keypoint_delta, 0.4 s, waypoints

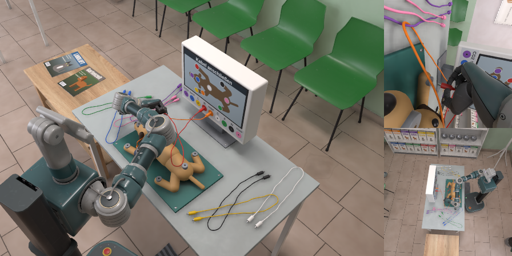R -121 1122 1079, 70 55 -45, 55 -3 83, 2, tips 18 34 106, 18 57 108, 6 45 63, -11 43 56, -22 42 51. Base. Camera 1209, 0 74 67, 100 0 0

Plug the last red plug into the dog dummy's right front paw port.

R491525506515476499510475491t500507497i501493497m500499501r500500500l500500500 B500500500
